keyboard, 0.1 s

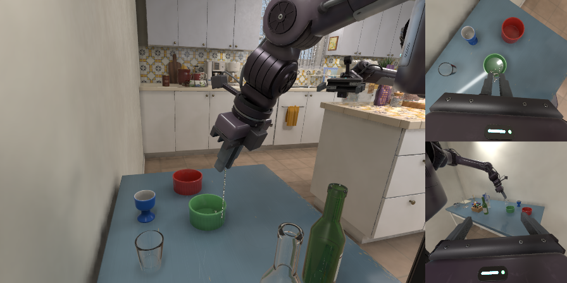R 434 60 815, -63 11 -77, -77 4 64, 110. L 30 193 448, -30 91 30, 71 0 70, 14. Camera 354, 1 31 95, 100 -3 0

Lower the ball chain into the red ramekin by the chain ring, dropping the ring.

L> r2 x3
